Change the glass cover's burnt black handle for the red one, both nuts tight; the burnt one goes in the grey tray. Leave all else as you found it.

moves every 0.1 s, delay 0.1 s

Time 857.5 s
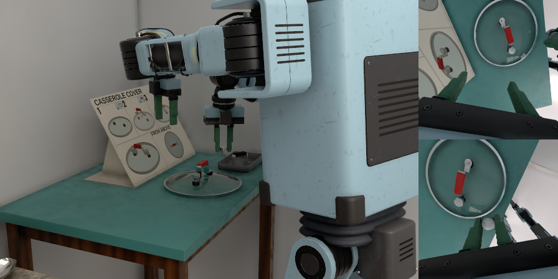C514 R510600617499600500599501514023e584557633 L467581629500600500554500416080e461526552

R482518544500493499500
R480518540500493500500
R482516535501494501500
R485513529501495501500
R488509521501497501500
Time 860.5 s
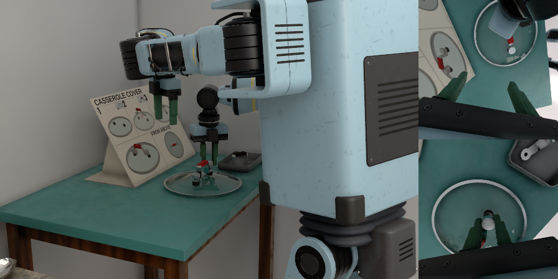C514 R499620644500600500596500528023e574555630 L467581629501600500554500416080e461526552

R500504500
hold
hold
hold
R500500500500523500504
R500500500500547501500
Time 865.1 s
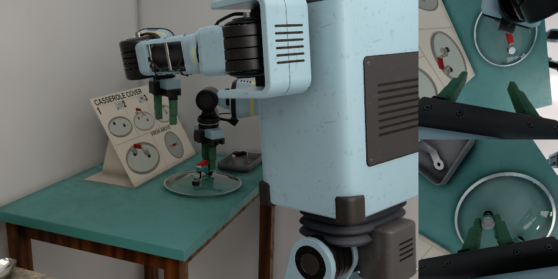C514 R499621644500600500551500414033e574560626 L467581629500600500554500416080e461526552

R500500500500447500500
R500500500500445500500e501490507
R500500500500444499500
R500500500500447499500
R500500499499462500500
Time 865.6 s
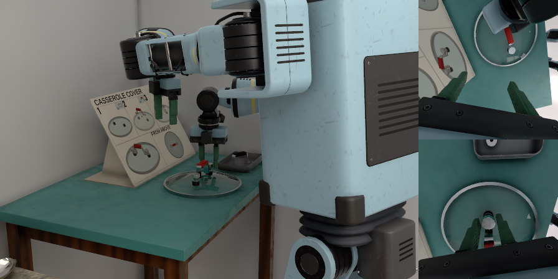C514 R499622644500600501599500489031e574556629 L467581629500600500554500416080e462526552

R500500500500482500487
R500499501500513500500
R500500500500541500500
R500499500500554501500
R500499500500556501500
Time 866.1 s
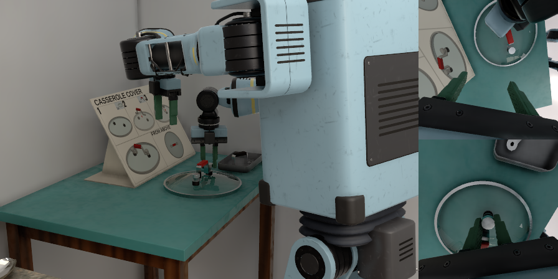C514 R499622644500600500600500495023e574556628 L467581629501600500554500416080e462526552

R500499500500555501492
R499499500500552501500
R499500500500538500500
R500500500500522500500
R500500500501510500500
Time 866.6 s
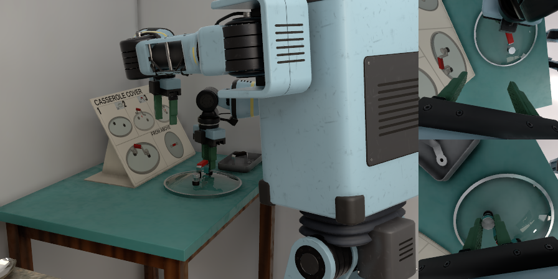C514 R499622644500600500555500416023e573559626 L467581629500600500554500416080e462526552

Re502499503
hold
R500500500500500501500
hold
hold
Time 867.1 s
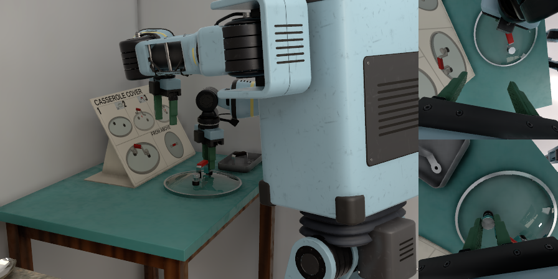C514 R499622644500600500547500412023e574559626 L467581629501600500554500416080e461526552

R500500499500477500510
R500500499500454500508
R500499501500445500500
R500499501500445499500
R500500500500445499500
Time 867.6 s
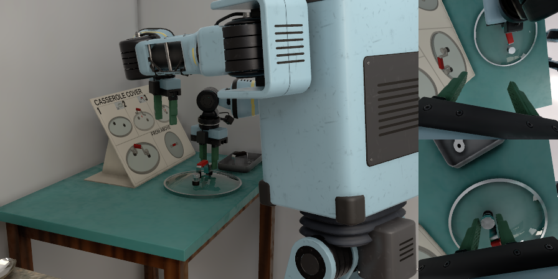C514 R499622644500600500586500449031e574558628 L467581629501600500554500416080e461526552

R500500499500447500500
R500500500500461500500
R500500500500482500487
R500500500500514500500
R500500500500541501500
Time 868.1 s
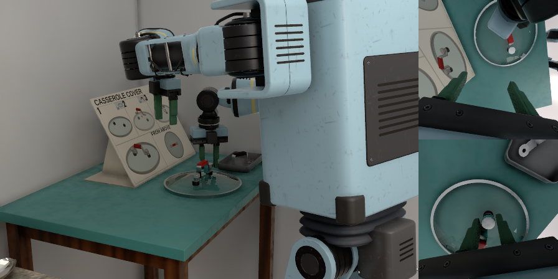C514 R499622644500600500597500523025e574555629 L467581629501600500554500416080e461526552

R500500500500553501500e500504497
R500500500500555500500
R500500500500556500492
R500500500500553501500
R500500500500538501500
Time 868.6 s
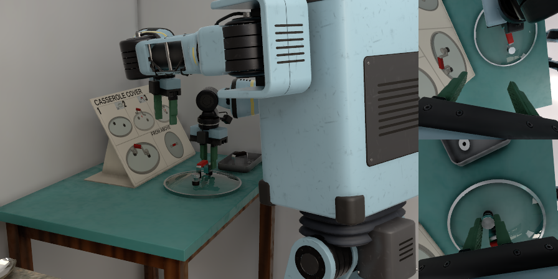C514 R499622644500600500578500437023e574558627 L467581629501600500554500416080e461526552

R500500500500518500510
R500500500500487500508
R500500500500459500500
R500500500500447500500
R500500500500445500500
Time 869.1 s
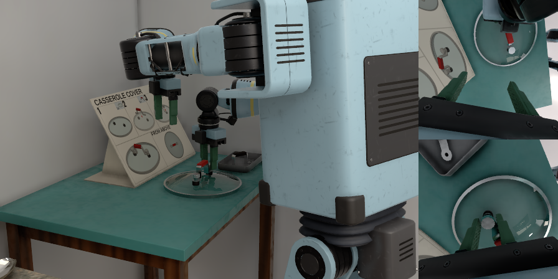C514 R499622644500600500574500433031e574558627 L467581629501600500554500416080e461526552

R500500500500444500500
R500500500500447500500
R500499500500462500500
R500500500500482500487
R500500500500513500500e499498501
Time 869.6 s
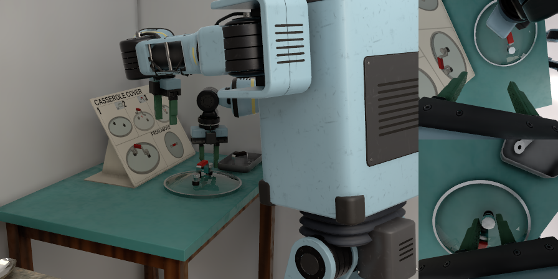C514 R499622644500600500598500520031e574556629 L467581629501600500554500416080e461526552

R500500500500541500500
R500500500500554500500
R500500500500556500500
R500500500500556501492
R500500500500553501500
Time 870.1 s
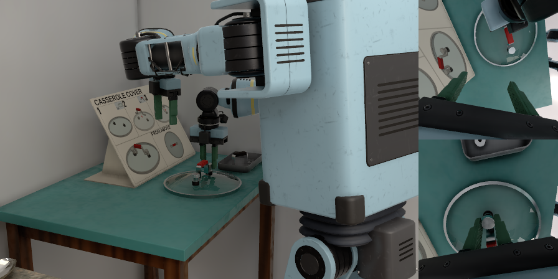C514 R499622644500600500589500455023e574557628 L467581629501600500554500416080e461526552

R500500500500538500500
R500500500500518500510
R500500500500487500508
R500500500500459500500
R500500500500447500500
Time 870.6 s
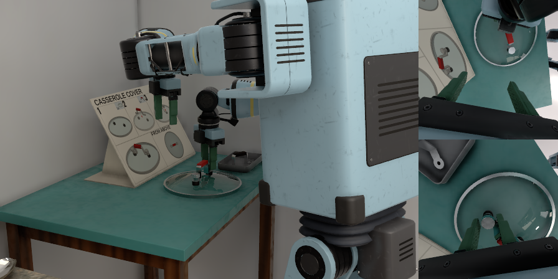C514 R499622644500600500560500420032e574559626 L467581629500600500554500416080e461526552

R500500500500444500500
R500500500500444499500e501491507
R500500500500447499500
R500500500500462500500
R500499500500482500487
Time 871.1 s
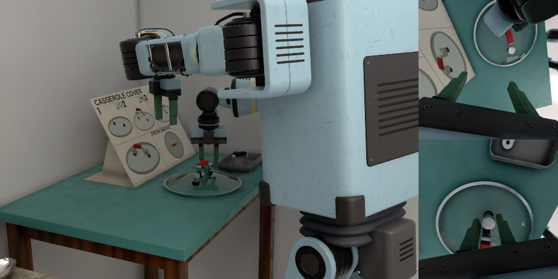C514 R499622644501600500600499508031e574555629 L467581629501600500554500416080e461526552

R500499500500514500500
R500500500500541501500
R500500500500553501500
R500500500500556501500
R500500500500556500492
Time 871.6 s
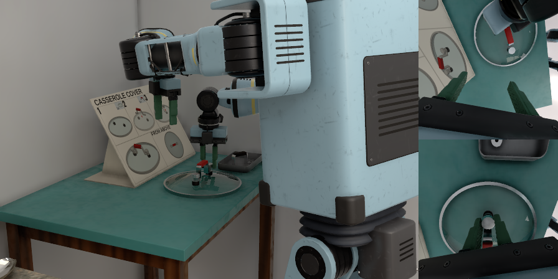C514 R499622644500600500597500474023e574557628 L467581629501600500554500416080e461526552

R500500500500553500500
R500500500500538501500e500502498
R500500500500518501510
R500500499500487500508
R500501499500459499500
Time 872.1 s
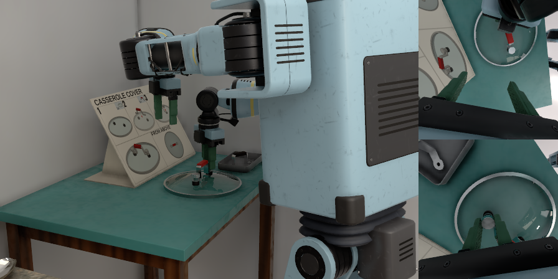C514 R499622644500600500551500414032e574559626 L467581629500600500554500416080e461526552

R500500500500447500500
R500499501500445500500
R500500500500444500500
R500500500500447499500
R500500500500462499500
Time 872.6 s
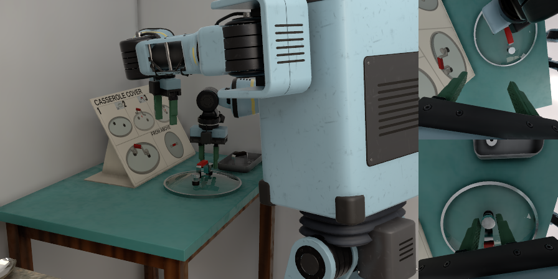C514 R499622644500600500599500489031e574556629 L467581629501600500554500416080e461526552

R500500500500478500500
R500500500500490500500
hold
hold
hold
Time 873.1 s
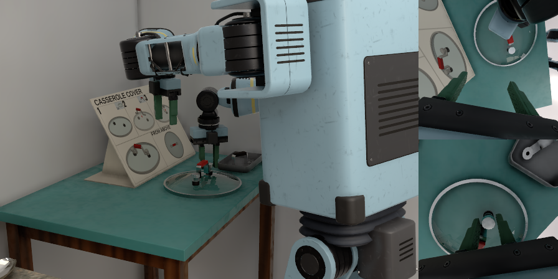C514 R499622644500600500596500528031e574555629 L467581629500600500554500416080e461526552

R500500500500523501487
R500500500500547501500
R500500500500555500500e500504498
R500500500500555500500
R500500500500556501500
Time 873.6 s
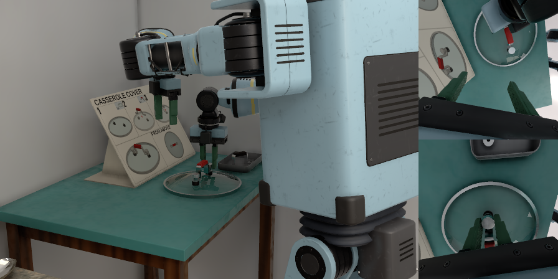C514 R499622644500600500593500464023e574556628 L467581629501600500554500416080e461526552

R500500500500553501492
R500500500500538500500
R500501499500518500510
R500501499500487500508
R500500500500459500500
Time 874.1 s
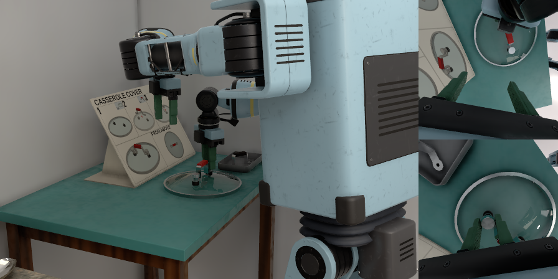C514 R499622644500600500554500416033e574559626 L467581629500600500554500416080e461526552

R500499501500446500500
R500500500500445499500
R500501499500445499500
R500500500500447500500
R500499501500461500500
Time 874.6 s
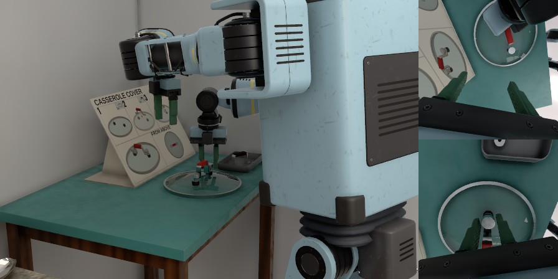C514 R499622644500600500600500498031e574556628 L467581629501600500554500416080e461526552

R500500500500482500487
R500500500500514500500e500498500
R500500500500541500500
R500500500500553501500
R500500500500556501500
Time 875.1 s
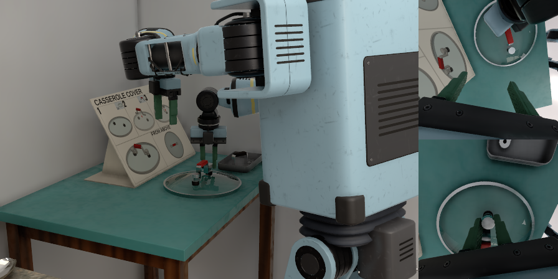C514 R499622644500600500599500484023e574555629 L467581629501600500554500416080e461526552

R500500500500556501492
R500500500500553501500
R500500500500538500500
R500500500500518500510
R500500500500487500508
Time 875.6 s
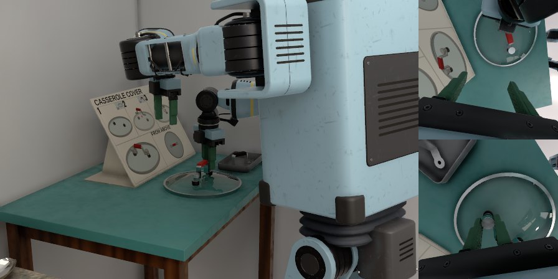C514 R499622644500600500552500415023e574559626 L467581629501600500554500416080e461526552

R500500500500459500500
R500500500500447500500
R501500500500444499500
R500500499500444499500e500491506
R500500500500447500500
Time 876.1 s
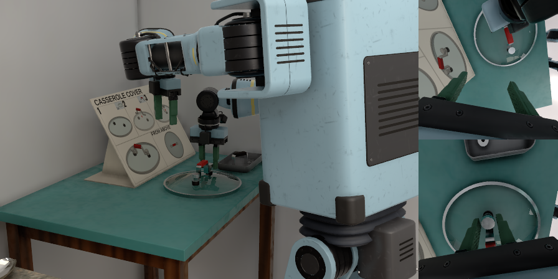C514 R499622644500600500598500478031e574557628 L467581629501600500554500416080e461526552

R500499500500462500500
R500500500500482500487
R500500500500513500500
R500500500500541500500
R500500500500554501500
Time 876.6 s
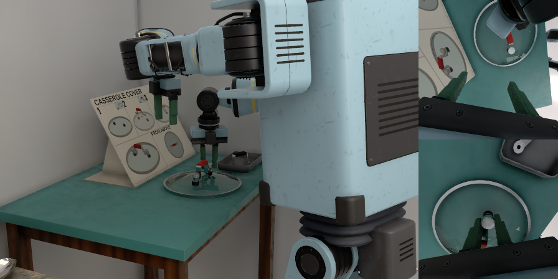C514 R499622644500600501600500505023e574555629 L467581629501600500554500416080e461526552

R500500500500556501500
R500500500500555501492
R500500500500552501500e500504497
R500500500500538501500
R500500500500519500510
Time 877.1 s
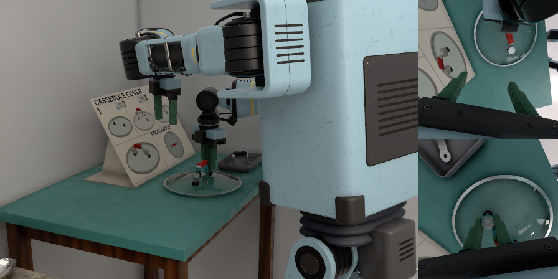C514 R499622644500600500559500419023e574559627 L467581629500600500554500416080e461526552

R500500500500487500508
R500500500500459500500
R501500500500447500500
R500500500500444500500
R500500500500444499500
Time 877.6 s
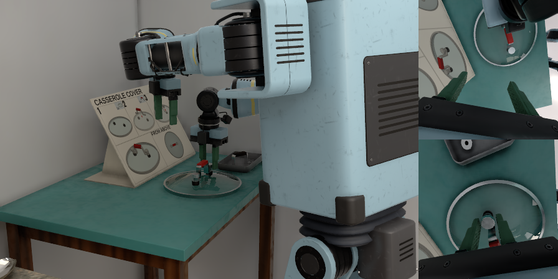C514 R499622644500600500591500458031e574557628 L467581629501600500554500416080e461526552

R500500500500448499500
R500500500500462500500
R500500500500482500487
R500500500500513500500
R500500500500541500500
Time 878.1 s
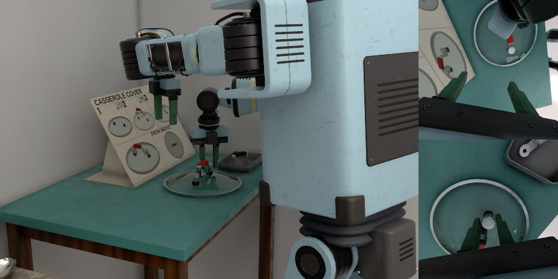C514 R499622644500600500598500521024e574555629 L467581629501600500554500416080e461526552

R500500500500554501500e500504497
R500500500500556501500
R500500500500555501492
R500500500500552501500
R500500500500538501500
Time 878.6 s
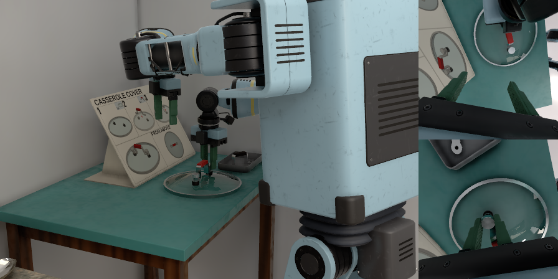C514 R499622644500600500571500430023e574558627 L467581629501600500554500416080e461526552

R500500500500522500500
R500500500500510500500
hold
hold
R500500499500477500510
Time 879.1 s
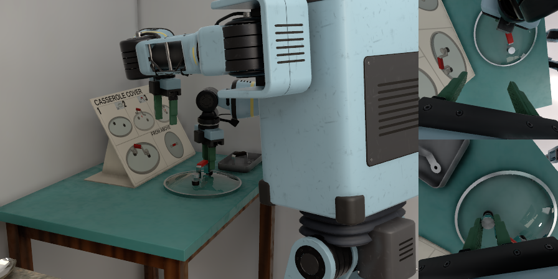C514 R499622644500600500547500412023e574559626 L467581629501600500554500416080e461526552

R500500499500454500508
R500500500500445500500
R500500501500444499500
R500500500500444499500
R500500500500448500500e501492507
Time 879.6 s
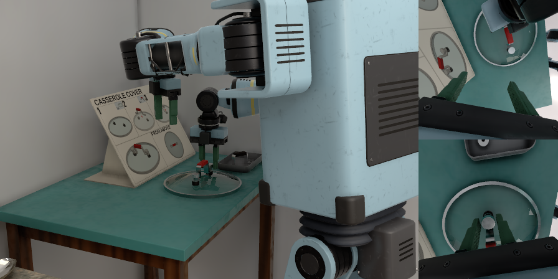C514 R499622644500600500598500479031e574557628 L467581629500600500554500416080e461526552

R500499500500462500500
R500500500500482500487
R500500500500513500500
R500500500500541501500
R500500500500554501500
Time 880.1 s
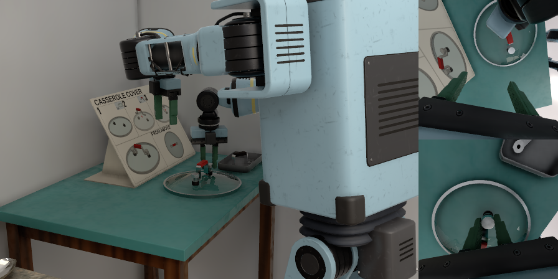C514 R499622644500600500600500505023e574555629 L467581629501600500554500416080e461526552

R500500500500556501492
R500500500500555501500
R500500500500552501500
R500500500500539500500
R500500500500519500510
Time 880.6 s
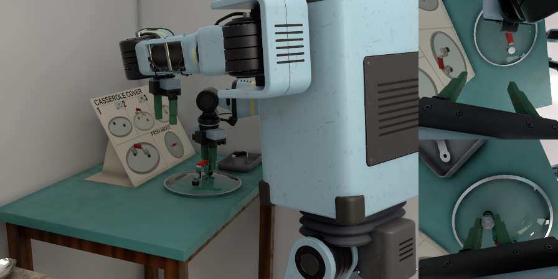C514 R499622644500600500559500419023e574559627 L467581629501600500554500416080e461526552

R500500500500487500508
R500500500500459500500e501493507
R500500500500446500500
R500500500500444499500
R500500499500444499500
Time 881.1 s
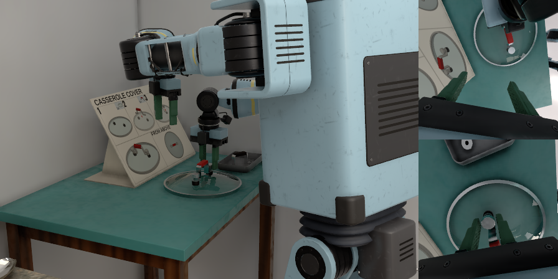C514 R499622644500600500591500459031e574557628 L467581629501600500554500416080e461526552

R500499500500448500500
R500500500500462500500
R500500501500482500487
R500500500500513500500
R500500500500541500500
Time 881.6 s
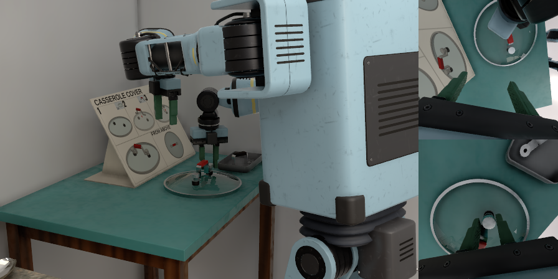C514 R499622644500600500598500521024e574555629 L467581629500600500554500416080e461526552

R500500500500554501500
R500500500500556501500e500504497
R500500500500555501492
R500500500500552501500
R500500499500539500500
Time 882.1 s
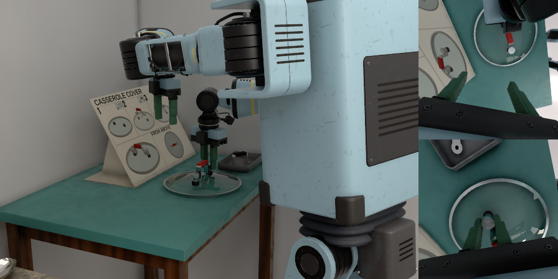C514 R499622644500600500571500430023e574557628 L467581629501600500554500416080e461526552

R500500499500518500510
R500500499500486500508
R500500500500459500500
R500500501500447500500
R500500500500445499500
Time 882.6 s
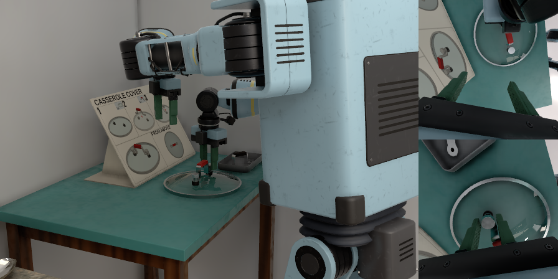C514 R499622644500600500580500440031e574558627 L467581629501600500554500416080e461526552

R500500500500445499500
R500499500500447500500
R500500500499461500500
R500500500500482500487
R500500500500514500500
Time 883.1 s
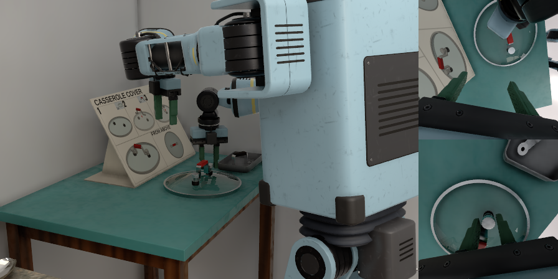C514 R499622644500600500597500522031e574555629 L467581629500600500554500416080e461526552

R500500500500541500500e500502499
R500500500500553501500
R500500500500555501500
R500500500500556501492
R500500500500553500500
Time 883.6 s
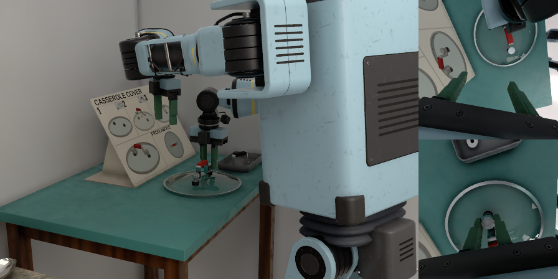C514 R499622644500600500584500446023e574557628 L467581629501600500554500416080e461526552

R500500500500538500500
R500500500500518500510
R500500500500487500508
R500500500500459500500
R500500500500447500500
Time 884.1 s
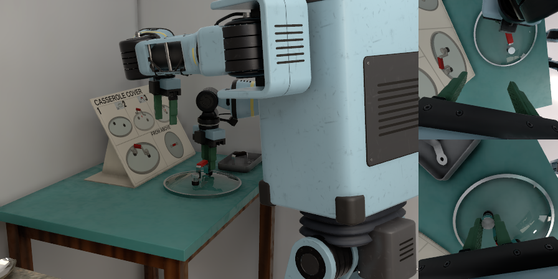C514 R499622644500600500566500425023e574559627 L467581629500600500554500416080e461526552

R500500500500445499500
R500500500500444499500
R500500500500447500500e500491505
R500500500500462500500
R500500500500478500500
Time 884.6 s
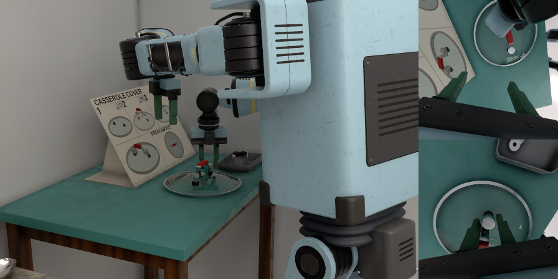C514 R499622644500600500599500515031e574555629 L467581629500600500554500416080e461526552

R501501499500490500500
R500500500500497500500
hold
hold
R500500500500524500487
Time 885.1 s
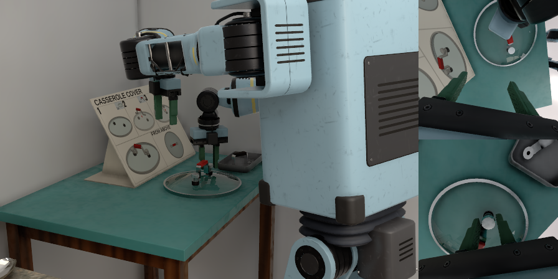C514 R499622644500600500596500528031e574554629 L467581629501600500554500416080e461526552

R500500500500547500500
R500500500500555501500
R500500500500555501500
R500500500500555501500
R500500500500552501492
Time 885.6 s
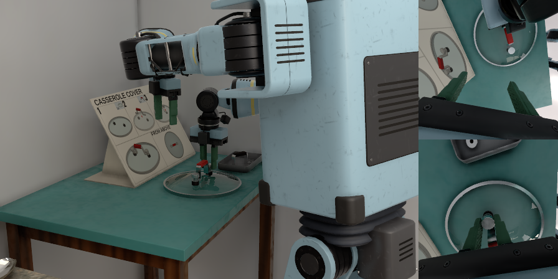C514 R499622644500600500584500445023e574557628 L467581629501600500554500416080e461526552

R500500500500538500500e500503499
R500500500500518500510
R500500499500487500508
R500500500500459500500
R500500500500447500500
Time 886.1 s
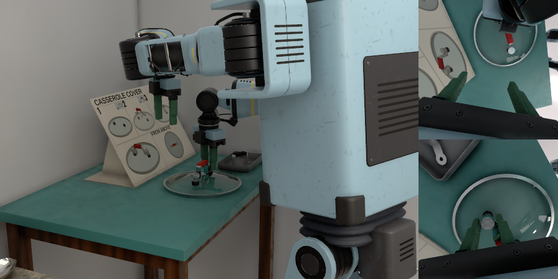C514 R499622644500600500567500425031e574559627 L467581629500600500554500416080e461526552

R500500500500445499500
R500500500500444499500
R500500500500447500500
R500500500500462500500
R500500500500482500487
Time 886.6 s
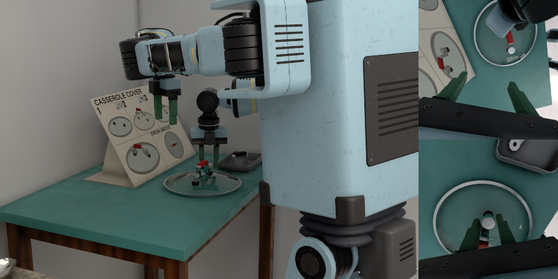C514 R499622644500600500599500515031e574556629 L467581629501600500554500416080e461526552

R500500500500513500500
R500500500500541500500
R500500500500554501500e500503497
R500500500500555501500
R501500500500555501492
